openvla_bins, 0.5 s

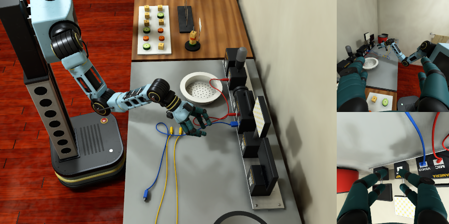R 129 62 1259, 74 63 23, 45 -72 52, 23, tips 18 -20 132, 19 19 131, -19 23 131, -19 -25 132. L -124 -601 1462, 11 89 -45, -99 3 -17, 112, tips 19 66 131, 19 -66 131, -19 -66 131, -19 66 131. Base. Camera 1981, 0 -64 -77

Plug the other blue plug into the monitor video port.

82 160 99 141 167 190 51 128 127 128 128 130 128 128 126 128 128 130 128 128 128 128 128 128 128 255 128 128 128 128 128 128 128 128 128 128 128 128 128 128 128
